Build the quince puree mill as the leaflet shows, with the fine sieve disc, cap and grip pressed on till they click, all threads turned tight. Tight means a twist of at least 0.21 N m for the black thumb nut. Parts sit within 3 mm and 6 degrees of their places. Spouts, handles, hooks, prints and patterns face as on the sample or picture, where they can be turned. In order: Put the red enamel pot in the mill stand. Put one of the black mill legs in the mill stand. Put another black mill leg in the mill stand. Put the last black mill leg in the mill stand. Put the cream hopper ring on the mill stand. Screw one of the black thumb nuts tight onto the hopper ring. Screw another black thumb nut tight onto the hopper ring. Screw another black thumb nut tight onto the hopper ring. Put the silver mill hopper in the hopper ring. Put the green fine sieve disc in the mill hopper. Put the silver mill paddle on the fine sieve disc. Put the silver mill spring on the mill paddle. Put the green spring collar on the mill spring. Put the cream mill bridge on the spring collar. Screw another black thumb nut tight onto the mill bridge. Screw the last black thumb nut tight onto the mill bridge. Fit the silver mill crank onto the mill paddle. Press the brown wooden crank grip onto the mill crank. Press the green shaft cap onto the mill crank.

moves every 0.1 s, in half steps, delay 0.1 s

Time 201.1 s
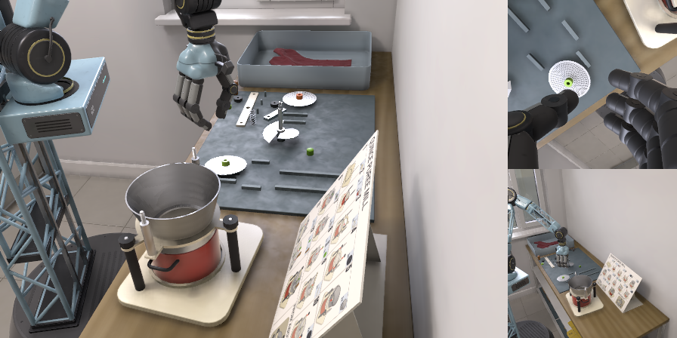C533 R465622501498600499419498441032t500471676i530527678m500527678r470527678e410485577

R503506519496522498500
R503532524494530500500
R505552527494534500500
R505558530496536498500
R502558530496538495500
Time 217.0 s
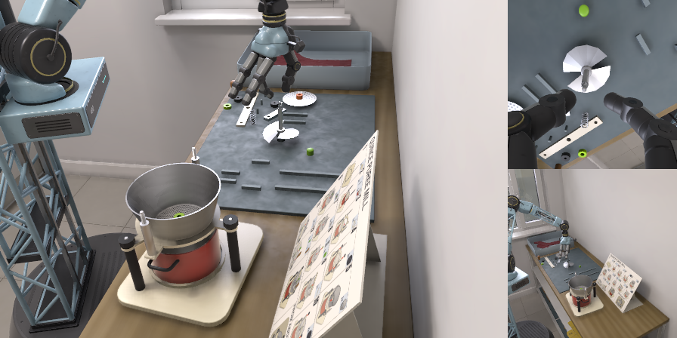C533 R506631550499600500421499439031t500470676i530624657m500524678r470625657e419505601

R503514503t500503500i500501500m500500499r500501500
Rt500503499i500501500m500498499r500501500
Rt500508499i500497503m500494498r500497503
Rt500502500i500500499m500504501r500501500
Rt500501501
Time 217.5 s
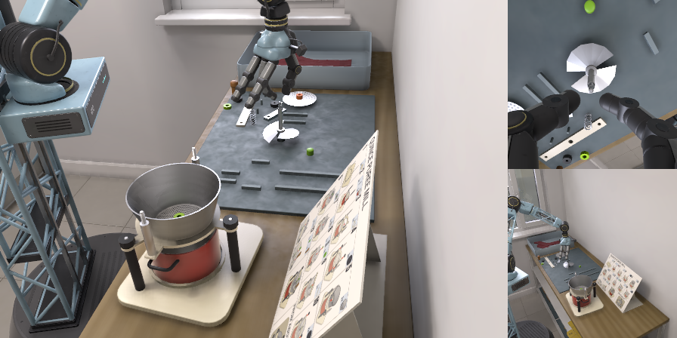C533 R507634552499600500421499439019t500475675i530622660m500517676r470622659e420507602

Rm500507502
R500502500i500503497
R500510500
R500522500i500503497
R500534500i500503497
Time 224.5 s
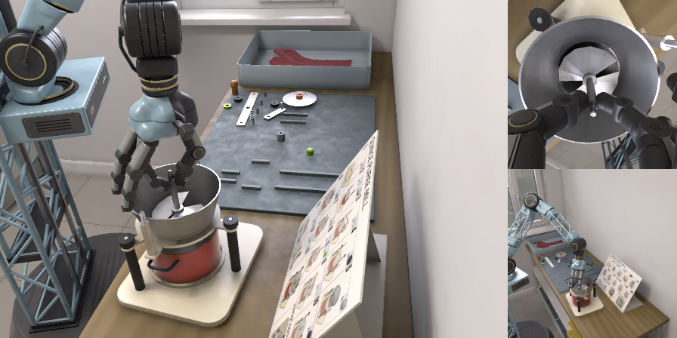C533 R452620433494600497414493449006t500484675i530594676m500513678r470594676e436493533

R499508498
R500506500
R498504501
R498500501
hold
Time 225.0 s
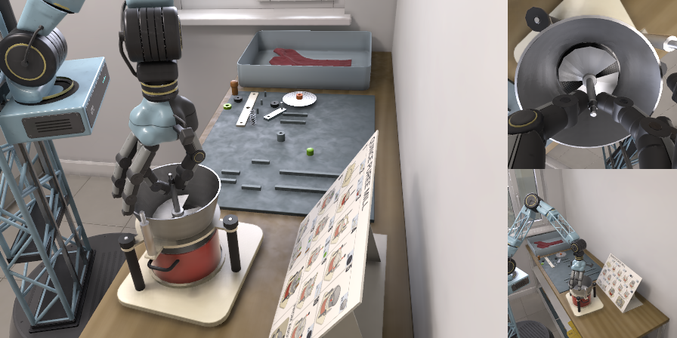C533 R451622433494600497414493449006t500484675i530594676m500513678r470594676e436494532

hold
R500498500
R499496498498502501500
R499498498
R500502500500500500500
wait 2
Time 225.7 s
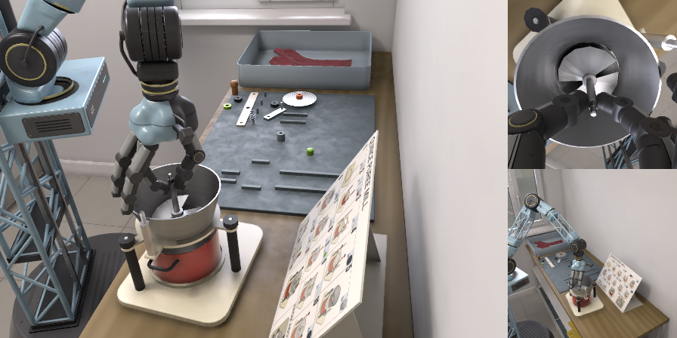C533 R451622433494600497414493450006t500484675i530594676m500513678r470594676e437494533

hold
Rt500507498m500488495
R500502500500502500500t500499500m500499500
Rm500501500
hold
Rt500499500m500500499
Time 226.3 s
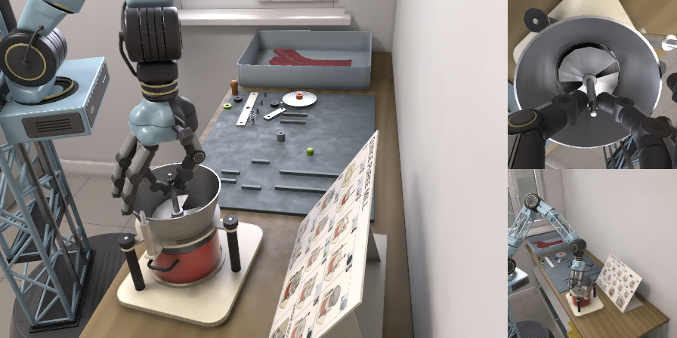C533 R451622432494600497414493450009t500483676i530594676m500515678r470594676e437494532

Rt500499500i500502499m500501500r500502499
Rt500495500i500504498m500505500r500504498
Rt500490500i500515492m500510500r500517491
Rt500492500i500520489m500508500r500520489
Rt500496500i500520488m500505500r500517490
R500496500i500516488m500501500r500515489
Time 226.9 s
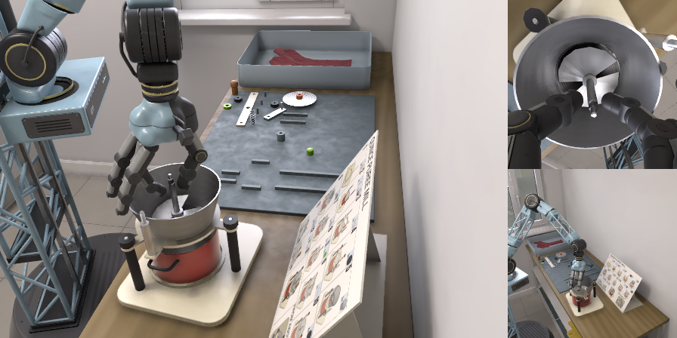C533 R451622433494600497414493450024t500475676i530606670m500523678r470607669e437494532

R500488500i500510492r500511492
R500476500i500507494r500508493
R500454500
R500438503t500498500m500501500r500501499
R503440519t500497500i500501499m500503500
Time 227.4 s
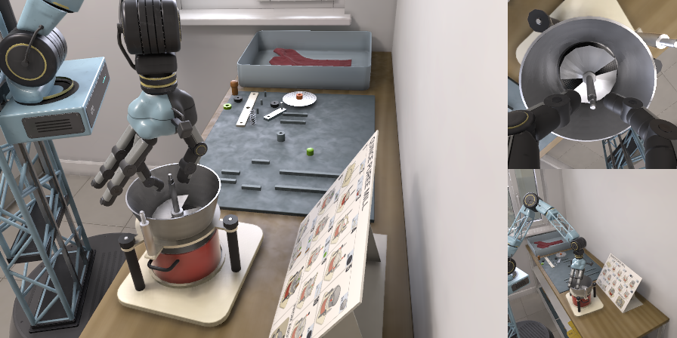C533 R452617432494600497414493450026t500474676i530623658m500524678r470622660e434492534

R509456537r500503497
R517480565r500504496e475486554
R521496588e474488565
R525506605502500499500t500499500r500503497e468488573
R526508612
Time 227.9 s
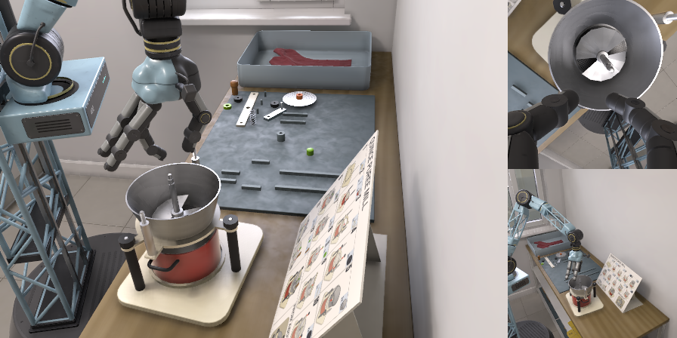C533 R454608445494600497414493450032t500472676i530624657m500527678r470621661e426487545

R527514614
R528520611r500503497
R526530610502500499500
R525534608r500503497
R525536608503500497500r500503497
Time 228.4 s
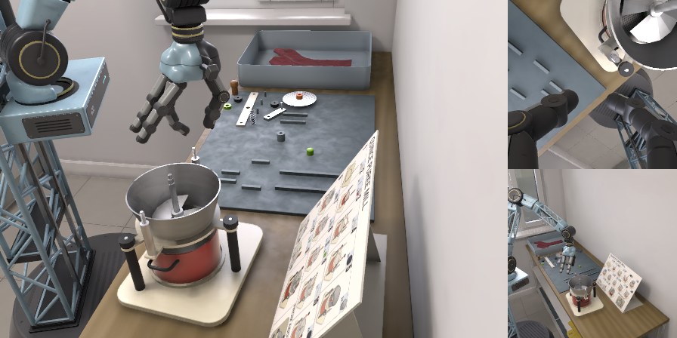C533 R461613474495600497413494450033t500471676i530624657m500527678r470619662e417485564

R526538610r500503497
R525540608r500503497
R526538607502498499500e486516557
R525538608r500505496e486516557
R525538608503500497500e485518553
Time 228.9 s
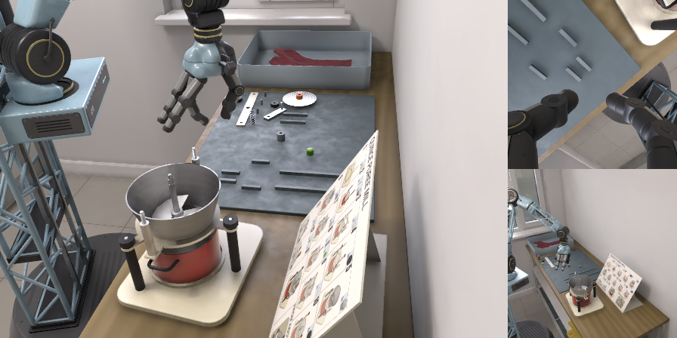C533 R468623502496600498413495450033t500471676i530624657m500527678r470616665e412488579

R525538608
R526538607r500505496
R526538607r500504496
R526538607503500497500
R525538608r500504496
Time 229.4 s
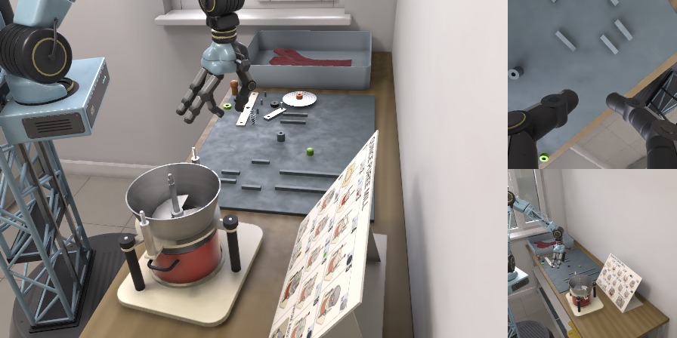C533 R475633530497600498413496450033t500471676i530624657m500527678r470622660e409494594

R525538608r500503497
R525540608e489534555
R526538607502500496500e489536555
R525538605r500503497
R525536602
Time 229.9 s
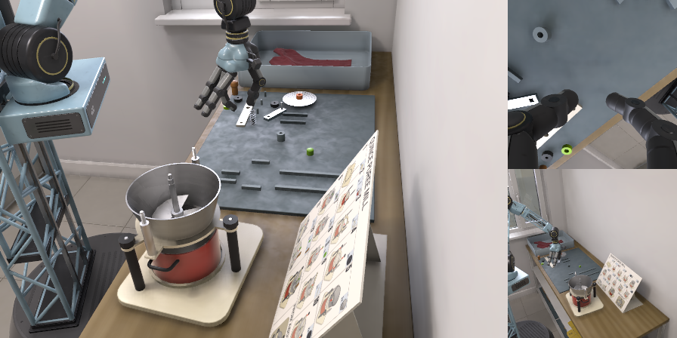C533 R481643558498600499413498450033t500471676i530624657m500527678r470620661e406502608

R522536589r500503497
R516532573r500503497
R510528542r500506495
R504524517
hold
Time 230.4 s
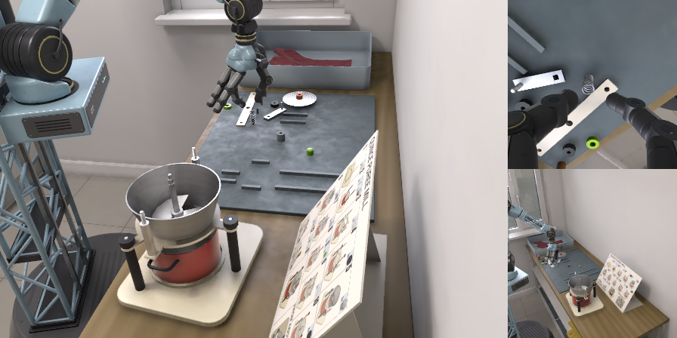C533 R486652579499600499413499450033t500471676i530624657m500527678r470618663e404510618

hold
R500498497502500499500
hold
hold
R500508500
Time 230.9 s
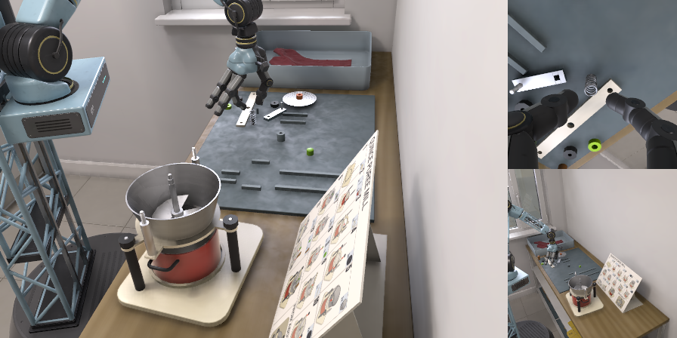C533 R486653579500600500413500450033t500471676i530624657m500527678r470624657e405511617

R500516500
R502528499e514518507
R502534499t500502500m500498500e518522508
R500532500t500505500m500495500e517520507
R500522500e511512504
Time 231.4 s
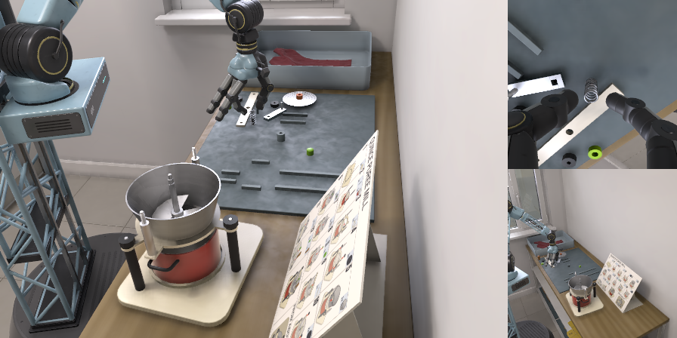C533 R487658579500600500413500450032t500471676i530624657m500527678r470624657e408514618

R500510500t500505500m500495500e506504500
Rt500505500m500495500e503500500
Rt500505500m500495500
Rt500505500m500495500
Rt500505500m500495500
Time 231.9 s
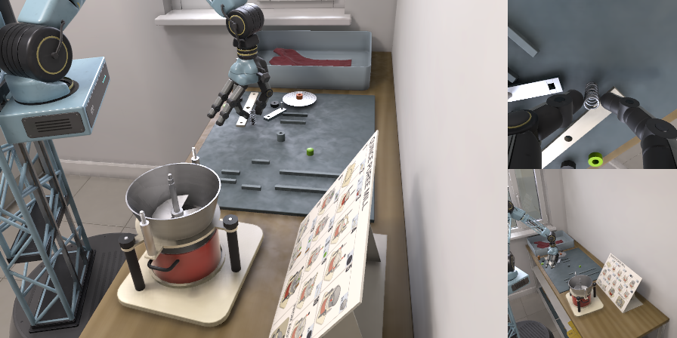C533 R487661580500600500413500450018t500478676i530624657m500519678r470624657e410515619

Rt500502499m500496498
Rt500505498i500496504m500491496r500498502
Rt500508496i500493506m500487494r500493506
Ri500493506m500487495r500490508
Rt500509497i500492506m500487495r500491507
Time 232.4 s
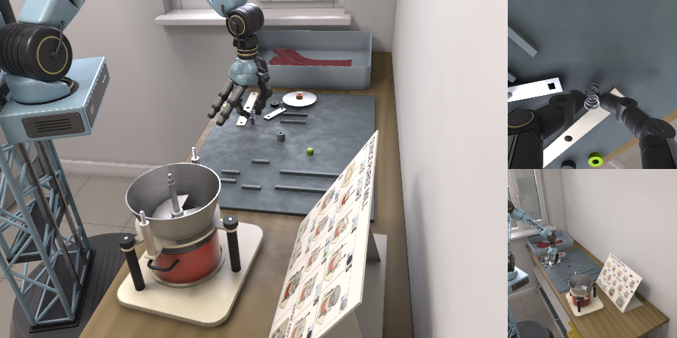C533 R487661580500600500413500450014t500480676i530622660m500517678r470623659e410515619

R499498498t500508497i500492506r500492506
R499490498i500492506r500492505
R500476500i500492505r500492505
R500454497i500492505r500492505
R499438490500498500500i500492505r500492505
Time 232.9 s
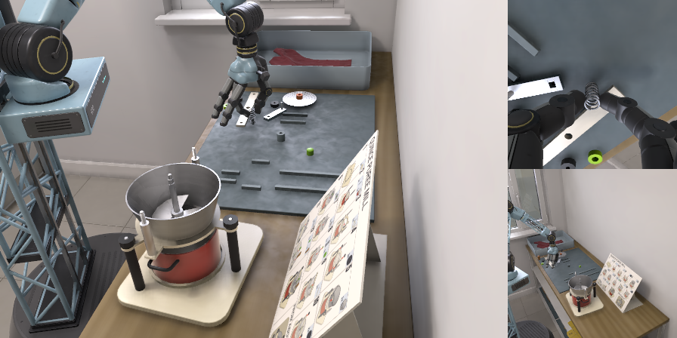C533 R486659580500600500413500450014t500480675i530610668m500517678r470608669e409514619

R491436468500496500500i500492505r500492504e475462477
R486442441500492500500e482460468
R480450416498490501500
R477454401498488501500r500496502
R475458395498488501500
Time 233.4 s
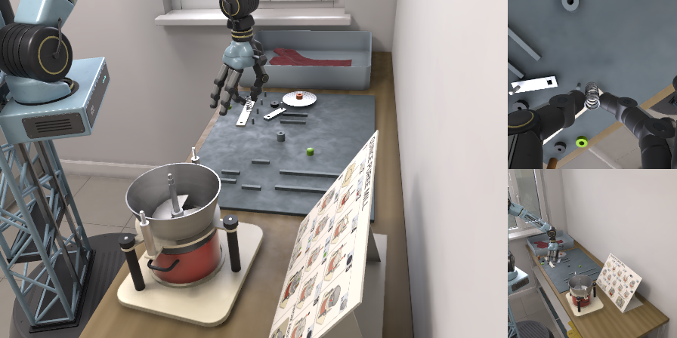C533 R484644569500600500416500446014t500480675i530600675m500517678r470599674e403503611

R475460395498488501500
R475460395498488501500
R475458395498486501500e505464445
R475458395498486501500e504468446
R476458393498488501500
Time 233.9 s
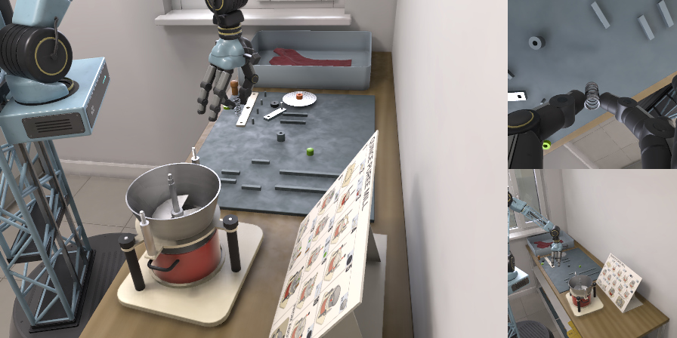C533 R477634541500600500423500436014t500480675i530600675m500517678r470595676e405492595

R478458395498488501500
R476458396498488501500
R475460395497486500500
R475460395496486501500
R475458395497488503500
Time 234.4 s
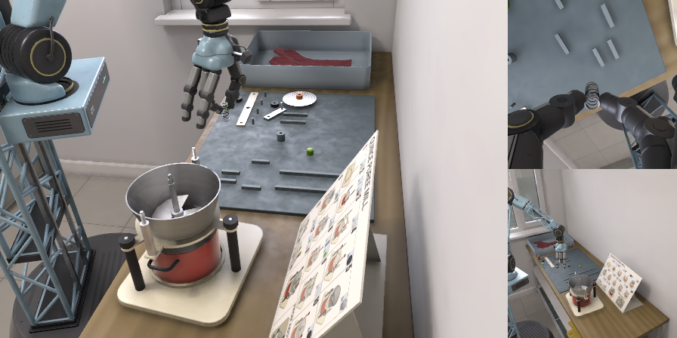C533 R471623514500600499431499428014t500480675i530600675m500517678r470595676e405483578

R476458396498488501500
R476458393498488501500e505486448
R476458393498488501500
R476460396498488501500
R476460396498486501500
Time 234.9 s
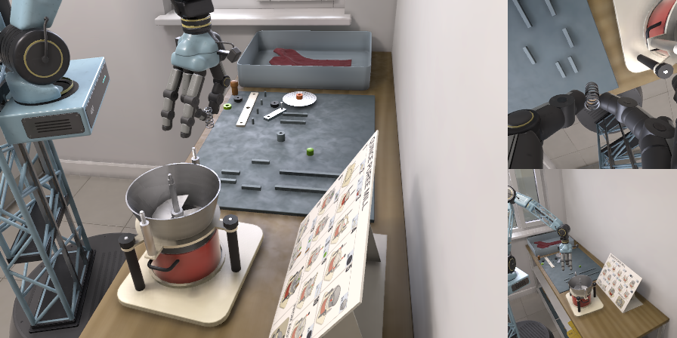C533 R464612487499600498440498420014t500480675i530600675m500517678r470595676e405478563

R474464393498486501500
R476468393498488501500e522502452
R476476393498488501500e536510459
R476482396498488501500e539512456
R477488401498488501500
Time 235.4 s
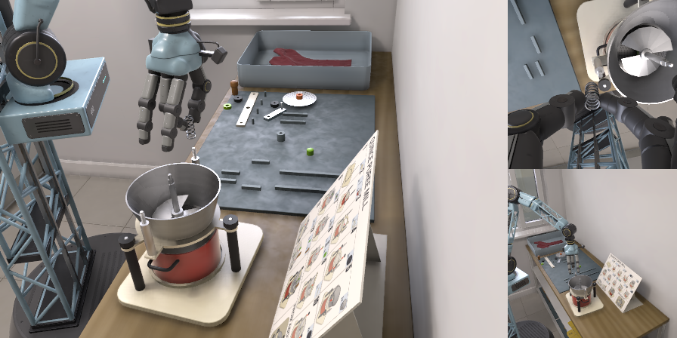C533 R458603459499600498450498414014t500480675i530600675m500517678r470595676e409478549

R476490402497488500500
R479494412497490500500
R482500428498492501500
R489508451498494501500
R493514474
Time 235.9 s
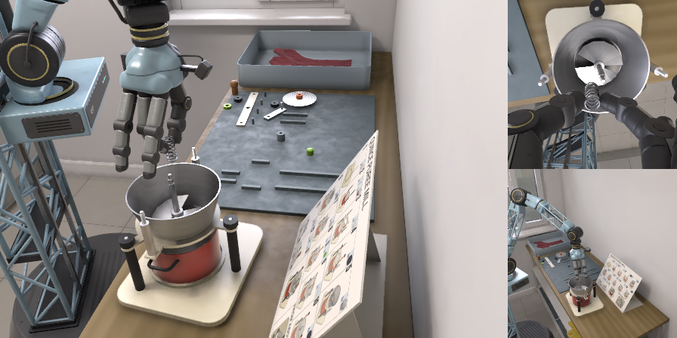C533 R452601436498600497459497409014t500480675i530600675m500517678r470595676e417481535

R496514493
R499508498
hold
hold
hold
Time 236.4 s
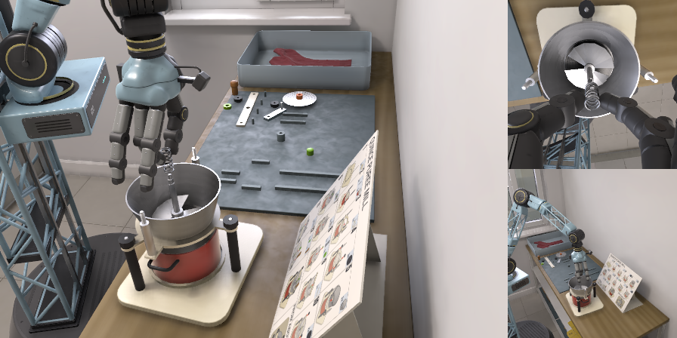C533 R452604432498600497460496409014t500480675i530600675m500517678r470595676e419482532

R500502500
R500506500
R500508500
R500510500
R500510500
R500510500
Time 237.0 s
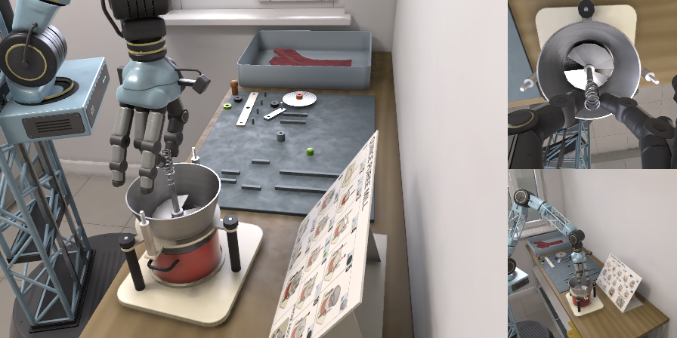C533 R452605432498600496460496409014t500480675i530600675m500517678r470595676e420482532

R500510500500498500500
R500512500
R500510500
R500510500
R500510500
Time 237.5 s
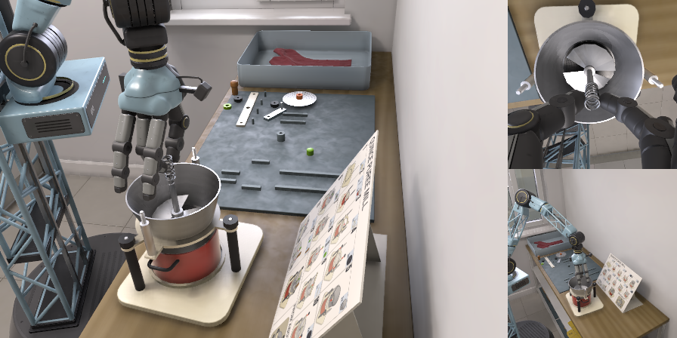C533 R452608432498600497460496408014t500480675i530600675m500517678r470595676e421483531

R500512500
R498512501
R498512501
R498510501
R500508500
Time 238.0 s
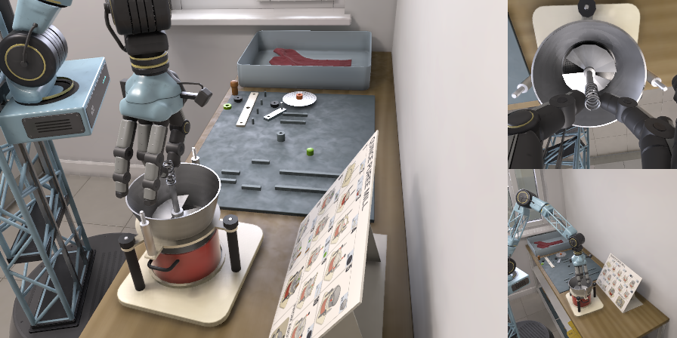C533 R451611432498600496460496408013t500481675i530600675m500517678r470595676e423484530

hold
hold
R500502500
R500512500
R500524500
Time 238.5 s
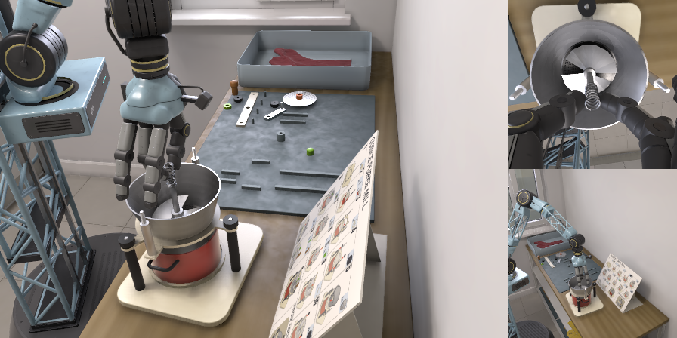C533 R452612432498600496460496408013t500481675i530600675m500517678r470595676e423484530

R500542500
R500558500e532522488
R500556500
R500544500
R498526501
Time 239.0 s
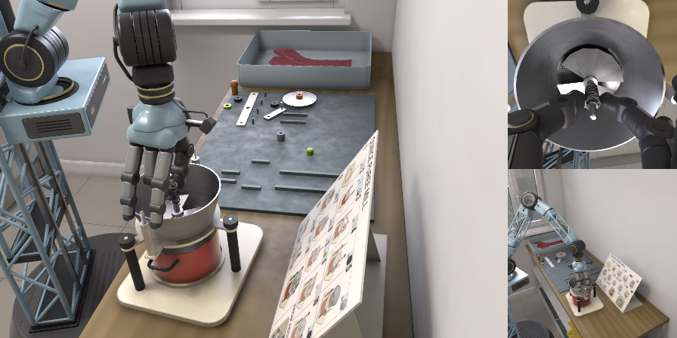C533 R452624432498600497461496408013t500481675i530600675m500517678r470595676e429489527

R500518500
hold
hold
R500500500
hold
R500500500t500506498m500490496
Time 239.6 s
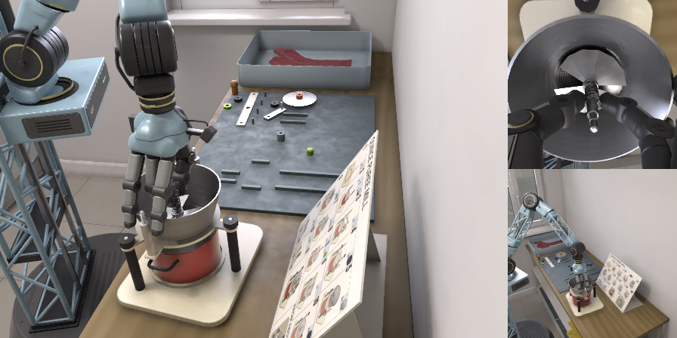C533 R452628432498600496460496408013t500481675i530600675m500517678r470596676e431490525

R500498500500502500500t500502499m500496499
Rt500499500m500501500r500499500
R500500500r500499500
Rt500499500m500501500r500501500
Rt500499500r500501500
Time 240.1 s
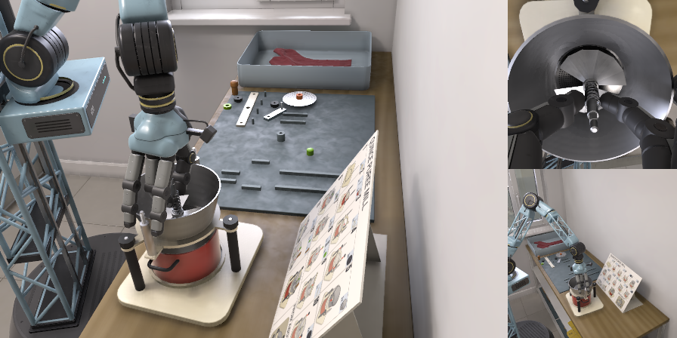C533 R452627432498600496460496409016t500479675i530600675m500519678r470596676e431490525

Rt500497500m500503500
Rt500492500i500508495m500507500r500508495
Rt500492500i500514491m500507500r500516490
Rt500494500i500519487r500516490
Ri500515489r500519487
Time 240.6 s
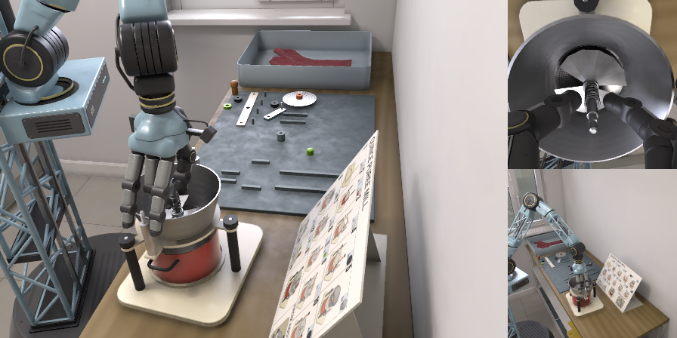C533 R452628432498600496460496409028t500473676i530605671m500524678r470603672e431490525

R500498500i500512491r500514490
R500492500i500508494
R500482500r500505496
R500464500
R500450500i500501498
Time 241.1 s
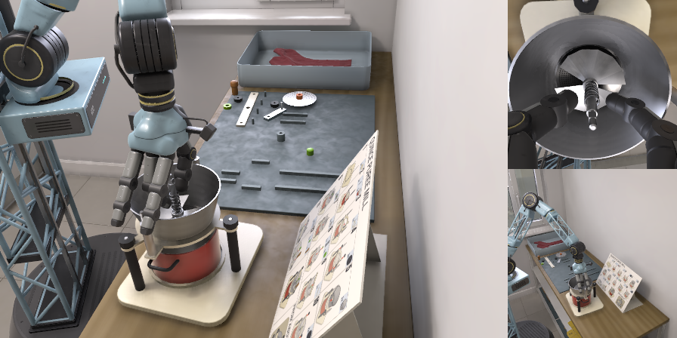C533 R452626432498600496460496409033t500471676i530623658m500527678r470624658e430489526

R498442501i500502498
R498444501500500500500i500503497
R500458500i500505496
R500474500
R502488499i500503497
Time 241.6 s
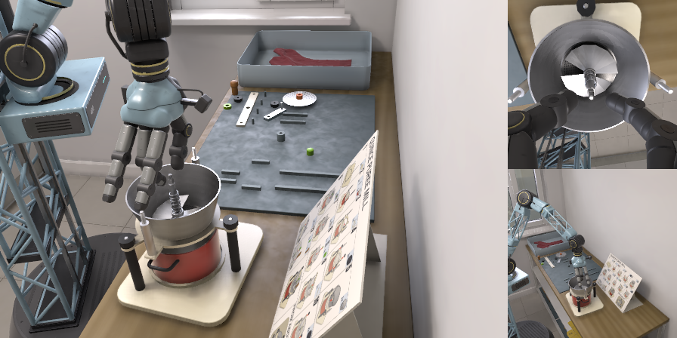C533 R451613432499600496460496409033t500471676i530622659m500527678r470625657e423484530

R500496500
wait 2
Rm500501500
Rt500491504m500510503
Rt500470507m500530506
Rt500450504m500547503
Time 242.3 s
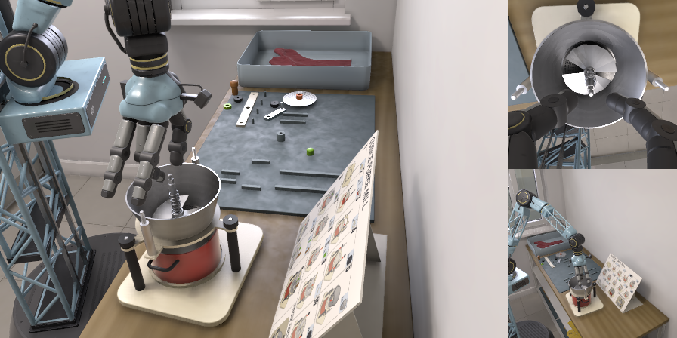C533 R451611432498600496460496409035t500470676i530625656m500528679r470625657e423484530

Rt500446498m500551498
Rt500460494m500538494
hold
Rt500489496
hold
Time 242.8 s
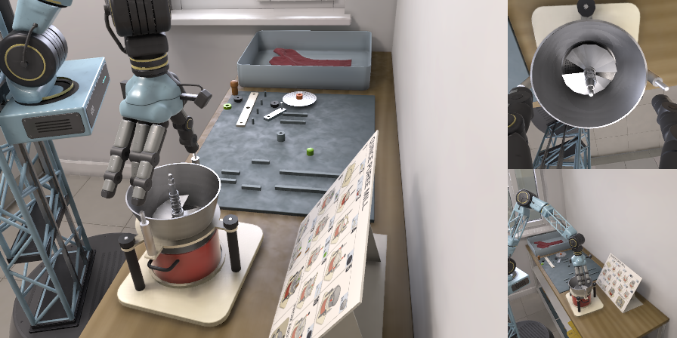C533 R451611432498600496460496409152t500412678i530625656m500587679r470625657e423484530

R500498500t500497499
R500490500
R501480504t500502500m500499500
R502470517500496500500t500505500m500495500
R503466537500490500500t500509500m500492500e467480529
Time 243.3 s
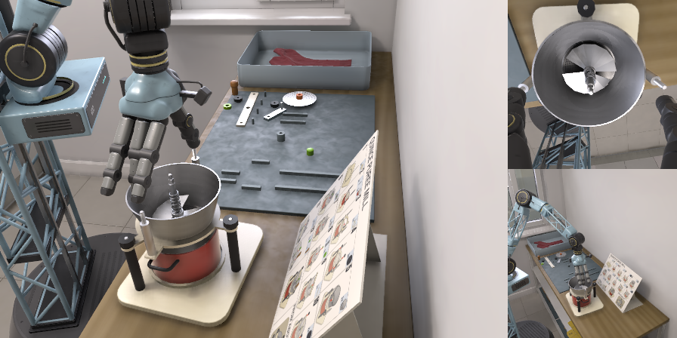C533 R452609432498600496460496409152t500407676i530625656m500590678r470625657e422483531

R504478565500484500500t500510500m500490500e456474541
R508498588501478502500t500510499m500489499e446472544
R508508604501474502500t500509499m500489499e438472541
R508510610501472502500t500507499m500489499e433472539
R508510613503472500500t500506500m500490500e431474533
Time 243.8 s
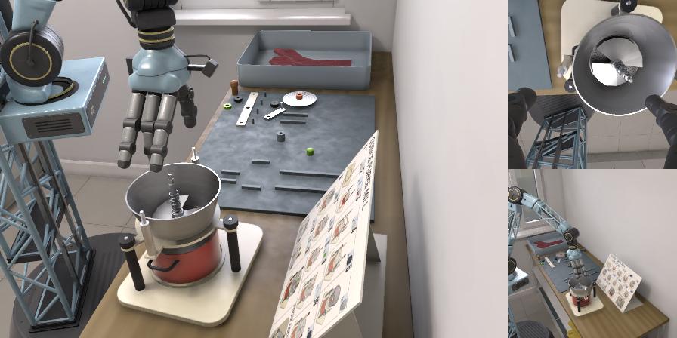C533 R453606450499600496474496403130t500421676i530625656m500574678r470625657e409476541

R509512611503472500500t500506500m500489501
R511514610503472500500t500507500m500489501
R509514611501470502500t500508499m500488500
R509520611501470502500t500509500m500489500
R509526611503472500500t500509500m500489500
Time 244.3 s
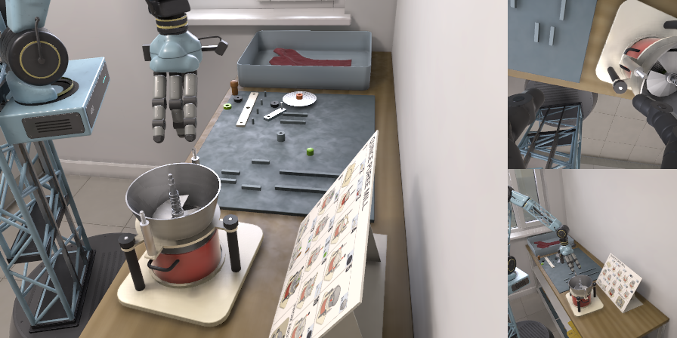C533 R455609479499600496500496400104t500431676i530625656m500558678r470625657e391470547

R508532610503474500500t500509500m500489496
R508534610503474500500t500509500m500488491
R509538608503472500500t500509500m500488486
R508540607503472500500t500509500m500489486e508506530
R508542604503474500500t500509499m500490490
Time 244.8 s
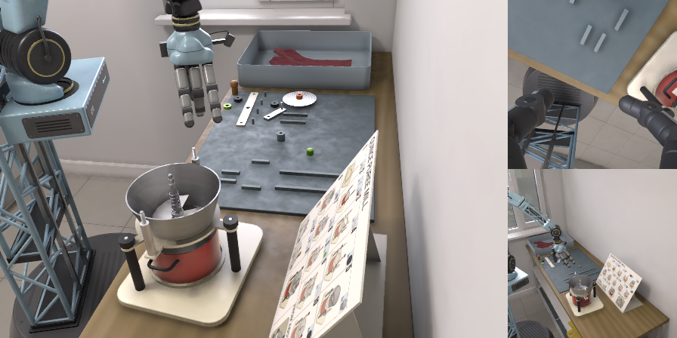C533 R458618507499600497525497403074t500442676i530625656m500540670r470625657e385469551

R508542607503474500500t500510495m500497495
R508542607503474500500t500511490m500498498
R510542606503472500500t500511486m500497500
R510542606503472500500t500511486
R508542604503474500500t500510490m500497500
